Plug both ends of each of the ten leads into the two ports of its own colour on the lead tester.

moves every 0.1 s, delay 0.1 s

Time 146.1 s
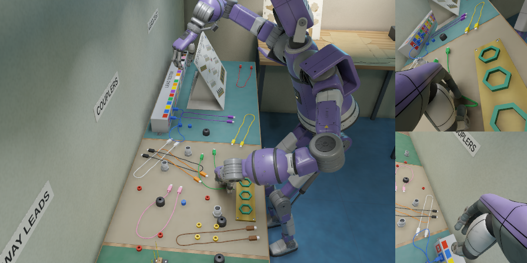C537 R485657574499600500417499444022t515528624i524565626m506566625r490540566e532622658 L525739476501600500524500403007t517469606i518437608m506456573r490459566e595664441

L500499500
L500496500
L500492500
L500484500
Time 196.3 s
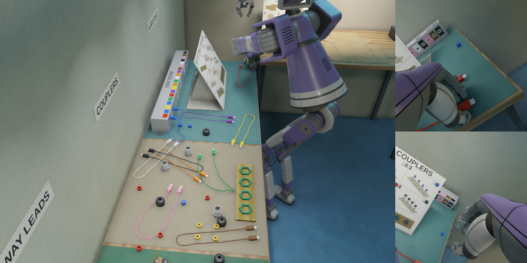C537 R566657735500600501402499519022t515528624i524565626m506566625r490540566e662623748 L582737730499600500599501488023t515472624i524434625m506434625r490460566e556678674

Li500505500m500505500
Lt500496500i500505500m500505500
Lt500496500i500505500m500505500
Lt500496500i500505500m500505500
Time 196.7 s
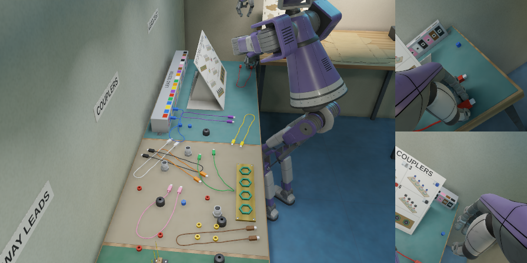C537 R566657735500600501402499519022t515528624i524565626m506566625r490540566e662623748 L582736730499600500599501488011t515467624i524440626m506440625r490460566e556678674

Lt500498499i499502499m500501499
L500500500t501492497i499503498m500503498r500500499
Lt501486495i499505497m500505496r500500497
Lt501485495i499506498m500506497
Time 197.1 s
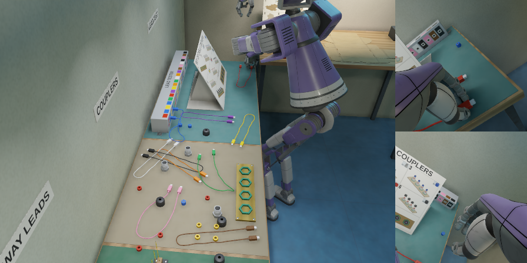C537 R566657735500600501402499519022t515528624i524565626m506566625r490540566e662623748 L582736730499600500599501488009t515466624i524442625m506442625r490460565e556678674

R500502500500497500500 L500498500t501487496i499507498r500500497
R500505500500492500500 L500493500r500500497
R500511500500485500500 L500485500
R500518500500476500500 L499477501r500500497
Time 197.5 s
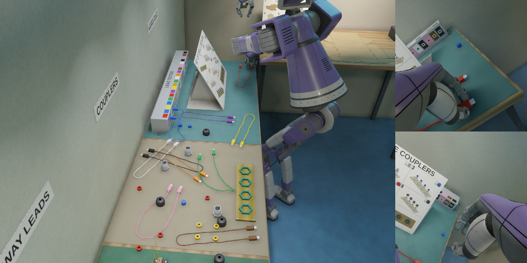C537 R566658735499600501401499512022t515528624i524565626m506566625r490540566e662625748 L582735730499600500599501488008t515465624i524442625m507442625r490460561e555677674

R500522500500469500500 L495469501500503500500
R500523500500467500500 L488464501500509500500r500499497
R500524500500466500500e491514504 L482465490500514500500e463478492
R499524500500466500500 L480471470500518499500e451478483
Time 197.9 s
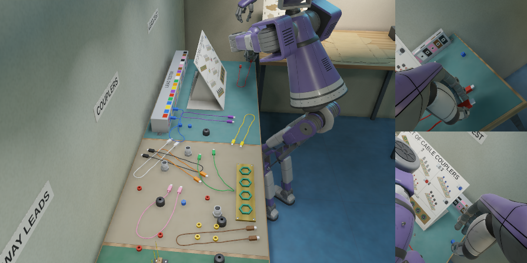C537 R566667735499600500405500469022t515528624i524565626m506566625r490540566e661633750 L579721730499600501598501480008t515465624i524442625m507442625r490459558e547670674

R499523500500466500500 L481477454500519500500r500499498e447475477
R499523499500466500500 L483481447499518500500e450466476
R500524499500466500500 L486485453499515500500e462461480
R501525500500466500500 L490489465499511500500e472464484
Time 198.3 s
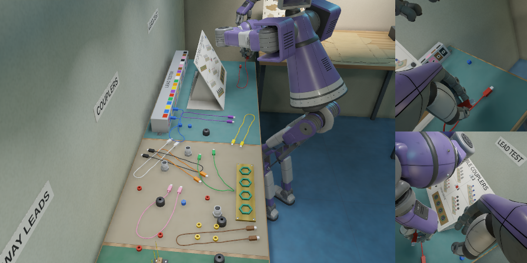C537 R566677734499600499430499428022t515528624i524565626m506566625r490540566e652638751 L571712712499600501589501455008t515465624i524442625m507442625r490458556e527657664

R500523501501467500500 L495494480498506500500e485477491
R500524500501466500500 L498498491e493489496
R499524500500466500500 L499500498
R500524500500465500500
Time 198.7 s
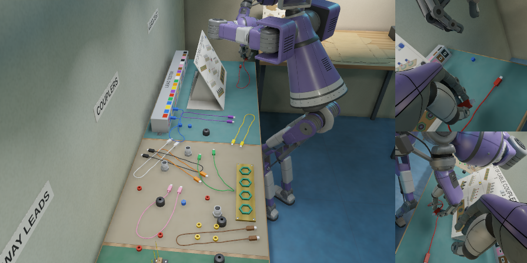C537 R566687734499600500471499404022t515528624i524565626m506566625r490540566e640643751 L569710705500600500586501448008t515465624i524442625m507442625r490458556e523651662

R500524500500466500500 L500500500
R500524500501466500500
R499524500501466500500e470507492
R499523499501466500500e471505492
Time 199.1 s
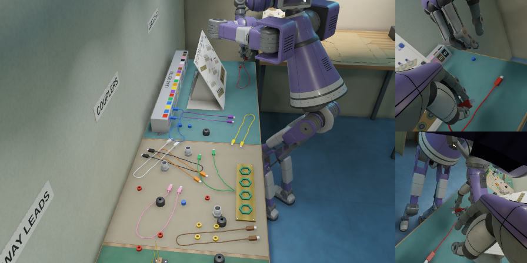C537 R566697734500600499519499402022t515528624i524565626m506566625r490540566e628648749 L569710705499600500586500448008t515465624i524442625m507442625r490458556e523651662

R499523500500466500500e473506491
R500524500500466500500e475507490
R500522500500467500500e477499490
R500523499501467500500e478494491
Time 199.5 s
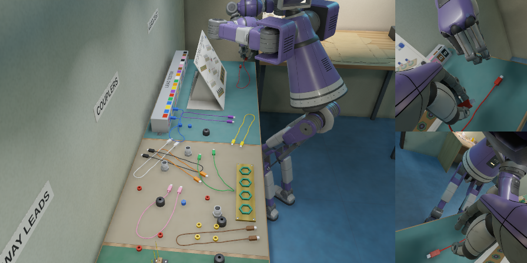C537 R566706734500600499563499422022t515528624i524565626m506566625r490540566e617650745 L569709705499600500586501448008t515465624i524442625m507442625r490458556e523651662

R500524499501467500500e479494491
R499523500500466500500e481499490
R499526500500467500500
R500531499500471500500
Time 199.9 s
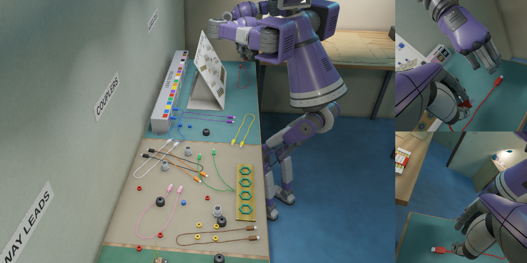C537 R566716734501600499591499459022t515528624i524565626m506566625r490540566e609649741 L569709705499600500586501448008t515465624i524442625m507442625r490458556e523651662

R501530499500479500500 Lt502487496r499499500
R500521500500490501500
R500512500
R500505500
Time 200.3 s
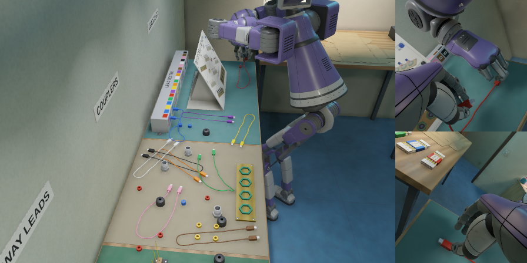C537 R566727734500600499599499483022t515528624i524565626m506566625r490540566e607654740 L569710705499600500586500448008t515465624i524442625m507442625r489457556e523651662

hold
hold
hold
R500503500
R500507499501501500500
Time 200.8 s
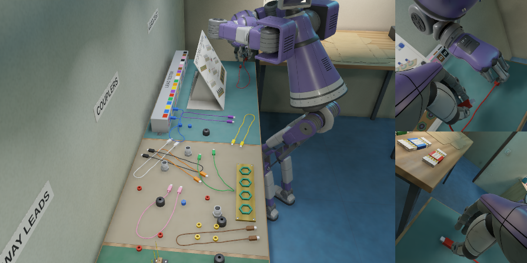C537 R566727734500600499598500482022t515528624i524565626m506566625r490540566e607654740 L569710705499600500586500448008t515465624i524442625m507442625r489457556e523651662

R500513498
R499516499501502500500
R499517499
R500514499e496505497
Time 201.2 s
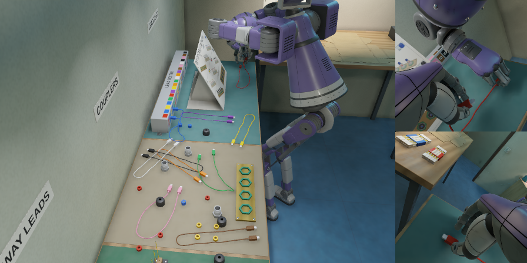C537 R566733734500600500598500480022t515528624i524565626m506566625r490540566e606658738 L569710705499600500586500448008t515465624i524442625m507442625r489457556e523651662

R500509500
R500505500
hold
R500501500
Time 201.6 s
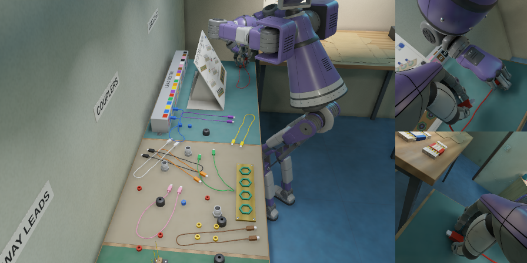C537 R566736733500600500598500480022t515528624i524565626m506566625r490540566e606659738 L569710705499600500586500448008t515465624i524442625m507442625r489457556e523651662

hold
hold
Rt500502500i500496500m500497500
Rt500504500i500494500m500495500
Rt500504500i500494500m500495500
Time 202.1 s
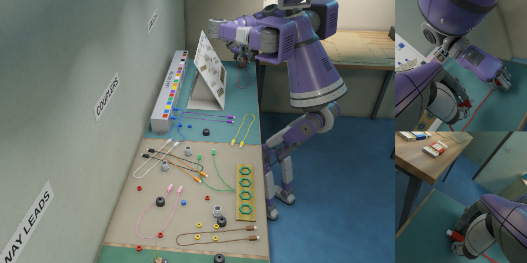C537 R566736734500600500598500480018t515530624i524562626m506563625r490540566e606659738 L569710705499600500586500448008t515465624i524442625m507442625r489457556e523651662

Rt500504500i500494500m500495500
Rt500504500i500494500m500495500
Ri500494500m500495500
Rt500501500i499498499m500499500
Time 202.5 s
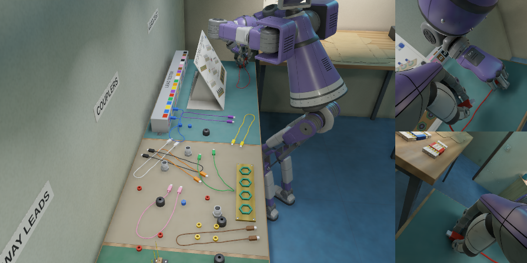C537 R566736733500600500598500480010t515532625i524557626m506558626r490540566e606659738 L569710705499600500586500448008t515465624i524442625m507442625r489457556e523651662

Rt501506498i499496498m500498498r500500499
Rt501513496i498494497m500496497r500500497
Rt502515495i499493497m500494497
R500499500r500500497 L499499499
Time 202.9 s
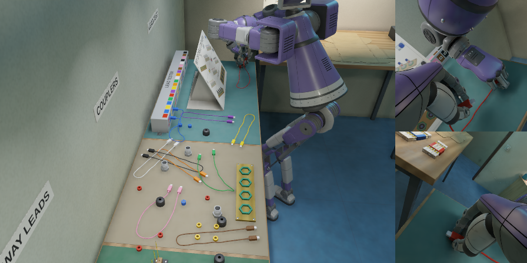C537 R566736734500600500598500480009t515534624i524556625m506558625r490540564e606659738 L569710705499600500586500448008t515465624i524442625m507442625r489457556e523652662

R500495500i499492497m499493497r500500497 L496495496500497500500e496490498
R500490500 L490490491500494500500e494480496
R500482500r500500497 L482482483500488500500e491464492
R501474500500502500500 L475474474500482500500e488452486
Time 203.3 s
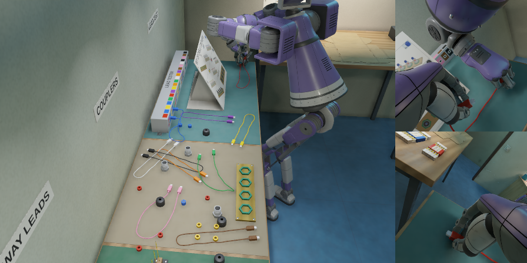C537 R566732734500600500598500480008t515534624i525556625m506558625r490540560e606657739 L565706701500600500590500456008t515465624i524442625m507442625r489457556e521644661

R502466498500508500500t502514496r500501497 L471468470500479500500e489444480
R505463497499516500500 L469467469500478500500
R507466496499524500500 L469467469500478500500
R510473495499530499500r500501498 L469468469499478500500e499438465
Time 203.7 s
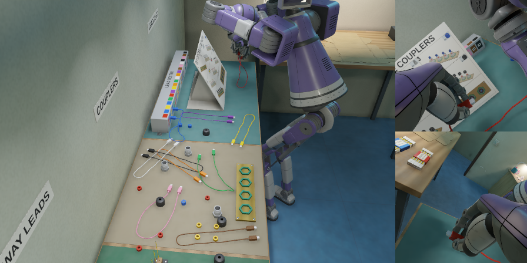C537 R567718732500600500592500461008t515534624i525556625m506558625r490541558e612650742 L553693689500600501599500485008t515465624i524442625m507442625r489457556e515627650

R511475495500532499500 L469467469499478500500e506425460
R512475495500533500500 L469465469500477500500e504443455
R511476494500533500500r500501499 L470467468499478500500e495472455
R510476494499534500500e534488512 L470469470499479500500e493484457
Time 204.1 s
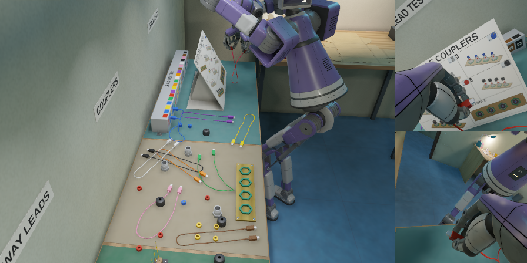C537 R572708730500600500564500423008t515534624i525556625m506558625r490542556e623646748 L540679676500600501599500516008t515465624i524442625m507442625r489457556e515605632

R510476494499533500500e536488510 L478477478499485500500e494492468
R511475495499533500500e538489508 L486485486499490500500
R512475495500533500500e540490506 L493492493499495501500
R511476495500533500500e541488504
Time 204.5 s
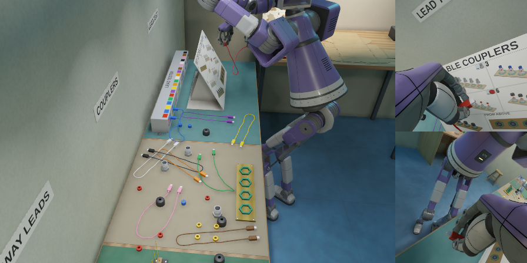C537 R576698728500600500523500403008t515534624i525556625m506558625r490543555e639642751 L534672669500600500595500532008t515465624i524442625m507442625r489457556e513602623

R511475494499534500500
R511476494499534500500 L500501500500500500500
R511475494499533500500
R511476494499533500500
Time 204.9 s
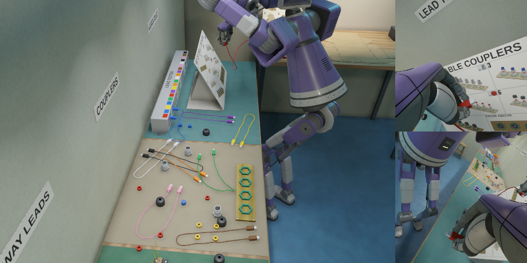C537 R581688725500600500476500403008t515534624i525556625m506558625r490543555e656638751 L533672669500600500595500532008t515465624i524442625m507442625r489457556e513602623

R511475494500533500500e540489493
R511476494500533500500e539490490
R510476494500532500500e536494490
R510477495499531500500e532493488
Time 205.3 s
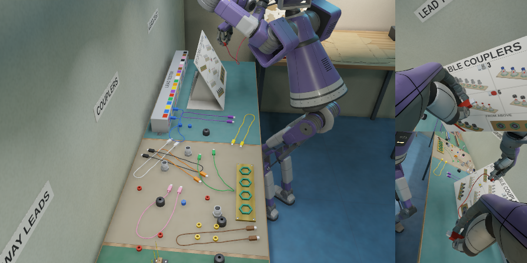C537 R585678723499600501434500425008t515534624i525556625m506558625r490543555e672634747 L533672669500600500595500532008t515465624i524442625m507442625r489457556e513602622

R508482496499524500500e523496491
R505488497499516500500e516499494
R502494498500508500500
hold
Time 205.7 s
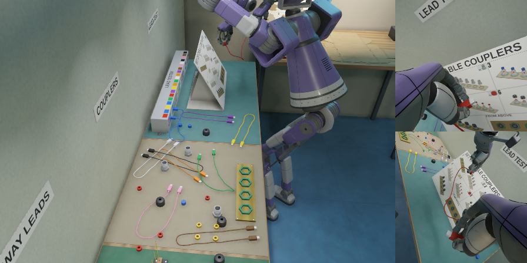C537 R587672721499600500417499444008t515534624i525556625m506558625r490543555e679633744 L533672669500600500595500532008t515465624i524442625m507442625r489457556e513602623

hold
hold
B500501501
B498504502
L500500500 B496507504
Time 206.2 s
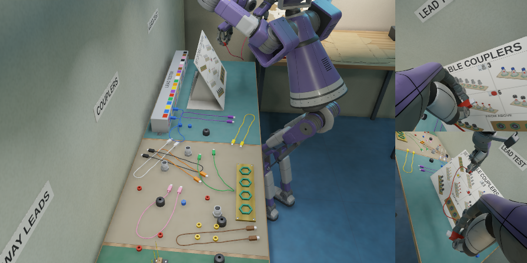C537 R587672721499600500417499444008t515534624i525556625m506558625r490543555e678633744 L533672669500600500595500532008t515465624i524442625m507442625r489457556e513603622

B494511506
B492515509
B490519511
B488522513
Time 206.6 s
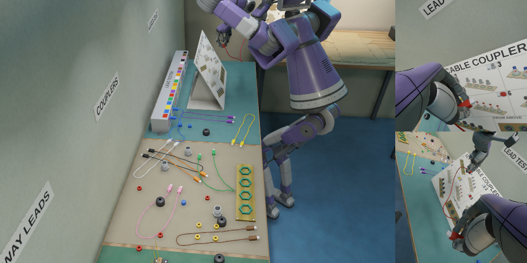C537 R583672714499600500419499442008t515534624i525556625m506558625r490543555e674633739 L530672660500600500594500534008t515465624i524442625m507442625r489457556e511602613

Rt503515495i497492498m500494498 B486526515
B485529517
B484531518
B482533519
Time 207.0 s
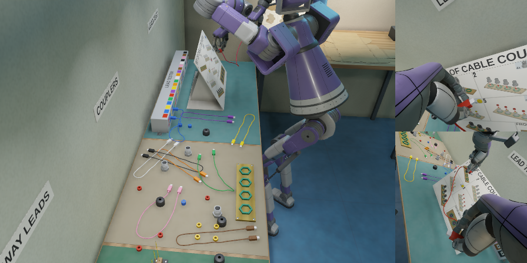C537 R575672699499600500421499438008t515534624i523557626m506558625r490543555e664633729 L525672644500600500592500539008t515465624i524442625m507442625r489457556e508602596

B480535521
B479537522
B478539523
B479540523
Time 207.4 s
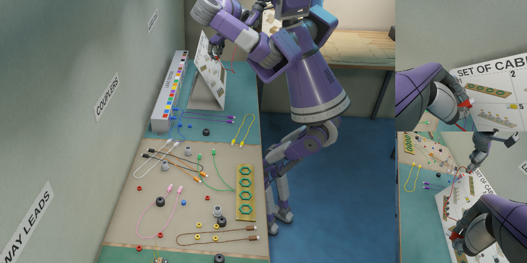C537 R566672679499600500425499433008t515534624i523557626m506558625r490543555e653633715 L519672621500600500590500544008t515465624i524442625m507442625r489457556e506602572

B478540523
B478540523
B478540524
B478541524
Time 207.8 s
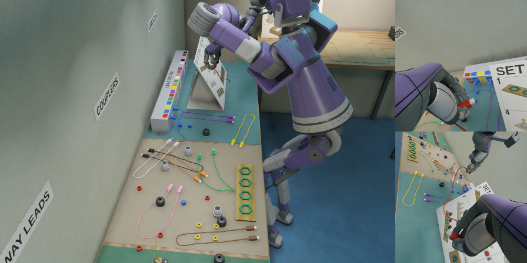C537 R557672658499600500430499428008t515534624i523557626m506558625r490543555e642633698 L515672596500600500586500550008t515465624i524442625m507442625r489457556e504603546

Rt501514495 B479539523
B479538522
B480536521
Lt503487496 B481534520
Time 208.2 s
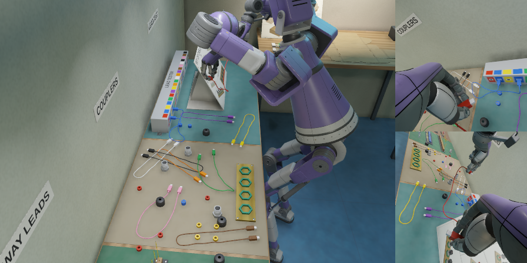C537 R550672636499600500435500424008t515534624i523557626m506558626r490543555e632633682 L512672571500600500583500556008t515465624i524442625m507442625r489457556e504603521

B483532519
B484530518
B486527516
B487524514
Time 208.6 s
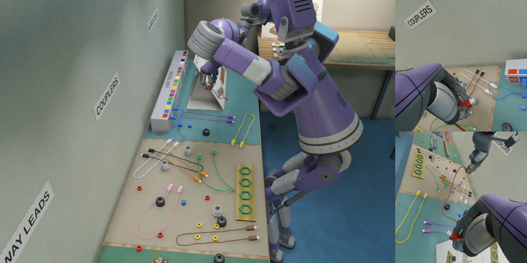C537 R545672618499600500439500421008t515534624i523557626m506558626r490543555e625633669 L510672552500600500580500560008t516465624i524442625m507442625r489457556e506603502

Lm499505499 B489520512
R500500501 B491516509
B493513507
B495510506
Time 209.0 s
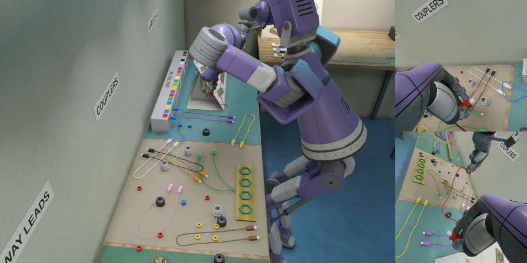C537 R543672608499600500441500419008t515534624i523557626m506558626r490543555e621633661 L510672541500600500578500562008t516465624i524442625m506442626r489457556e507603490

B497506504
hold
hold
hold
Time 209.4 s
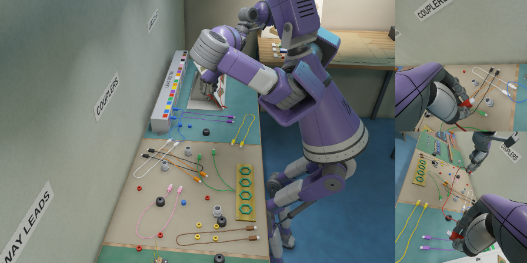C537 R543672606499600500442499419008t515534624i523557626m506558626r490543555e620633660 L510672539500600500578500563008t516465624i524442625m506442626r489457556e507602488

hold
Lt501487496
hold
hold
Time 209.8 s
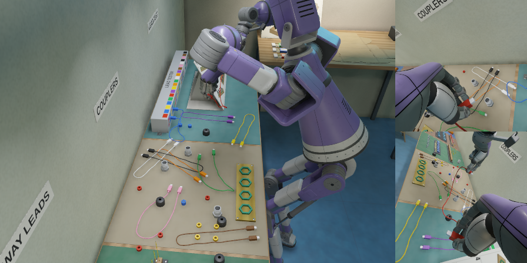C537 R543672606499600500442499419008t515534624i523557626m506558626r490543555e621633660 L510672539500600500578500563008t516465624i524442625m506442626r489457556e507602488

R492498503500505500500
R481496505500511500500t502518494i499489496m499492496 Lt502483494i498509497m500507496
R465493509500520500500t502519493m499491495 Lt502482493i498510496m500508496
R452492513500528500500 L499501500t502481493i498511496m500509496
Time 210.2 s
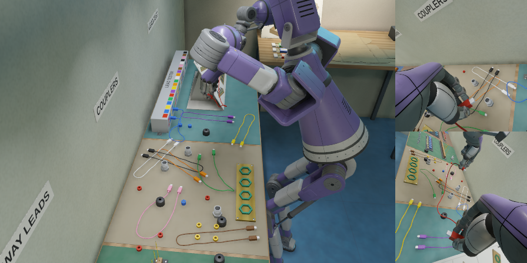C537 R535671608500600500430500429008t515534624i524556626m506558625r490543555e616631659 L510672539500600500578500563008t516465624i524442625m506442625r489457556e507602488

R446490515500532500500e469481495 L493506501
R444490516500533501500 L486513501500499500500
R443489516501534501500 L474522502500498500500
R443492516501534501500 L464531503500497500500
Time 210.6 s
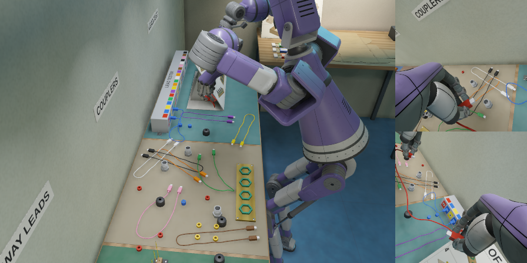C537 R513667615500600500406500467008t515534624i525556626m506558625r490543555e602624657 L505677539500600500577500564007t516465624i524442625m507442625r489457556e505606488

R443495515501534501500e458481483 L458537504500497500500
R445501513500534501500e455484479 L457538504501497500500
R446508511500534501500e452487475 L457538504501497501500
R447515509501534501500 L460535503500497501500
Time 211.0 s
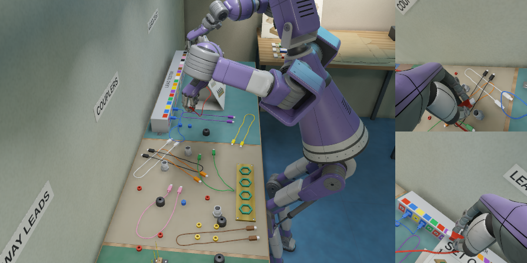C537 R490667621500600499401500514008t515534624i525556626m506557625r490543555e583618649 L487692541500600500574500567007t516465624i524442625m507442625r489457556e500617490

R448522508501534500500 L469527503500497501500
R448529506501534500500 L478519502
R451532505501534501500i497489495m500492496 L489509501
R456533504501534501500e449520451
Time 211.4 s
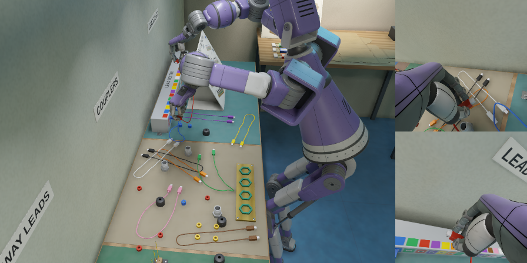C537 R469677623501600500418501558008t515534624i525556626m506557625r490543555e561621634 L478701542500600499572500569007t516465624i524442625m507442625r489457556e498622492

R468534502501534501500 Le501497502
R482535498501533501500
R499537495501534501500 L500499501
R514541493501534500500
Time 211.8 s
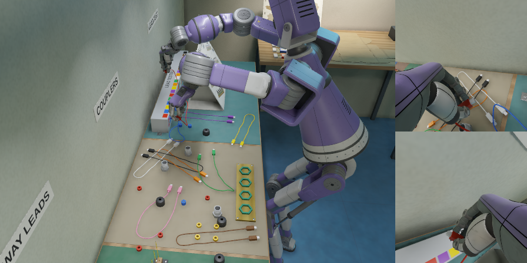C537 R461691623500600500454500589008t515534624i524556625m506558625r490543555e547631616 L478701542500600500572501569007t516465624i524442625m507442625r489457556e498621492

R527540491501534500500
R535541489500533500500
R537541489500530500500e496516497
R532540491500525499500
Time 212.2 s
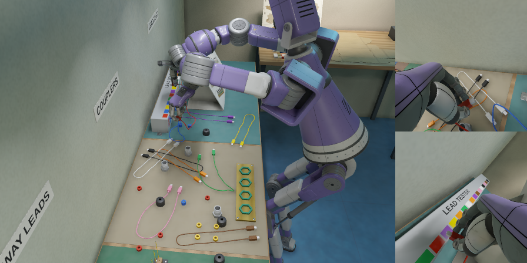C537 R474708619500600500498500600008t515534624i524556625m506558625r490543555e544639614 L478701542500600500572501569007t516465624i524442625m507442625r489457556e498622492

R521538494500517499500
R509535497500508499500
R502530499500503500500
R499526500
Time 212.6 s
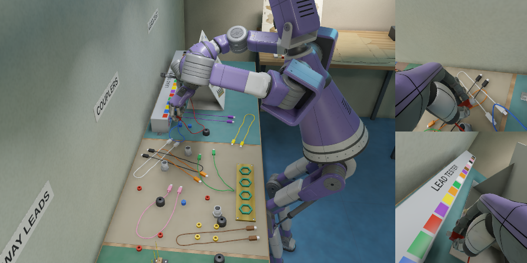C537 R479722617501600501514499599008t515534624i524556625m506558625r490543555e543647611 L478701542500600500572500569007t516465624i524442625m507442625r489457556e498621492

R497516501
R496507500500499500500
hold
Lt501481493m499510495
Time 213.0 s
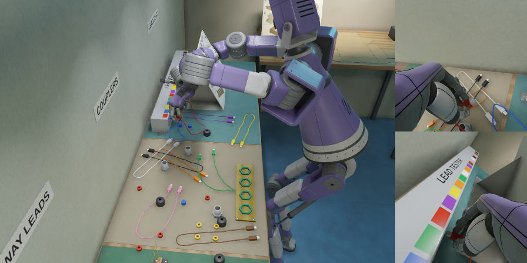C537 R478726617501600500514499599008t515534624i524556625m506558625r490543555e543651609 L478701542500600500572500569007t516465624i524442625m507442625r489457556e498621492

hold
hold
R499499500500501500500
R498500500t504519493
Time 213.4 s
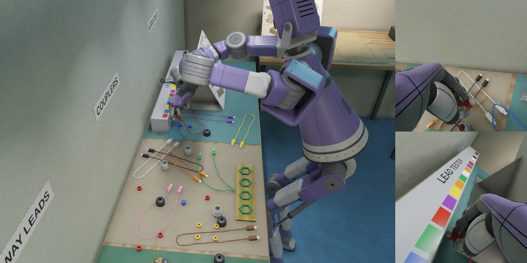C537 R478726618500600501515499599008t515534624i524556625m506558625r490543555e543651609 L478701542500600500572500569007t515465624i524442625m507442625r489457556e498621492

R496500500500502500500
R494500500500503501500
R494500500e499509493
R494500501500501501500e500509495
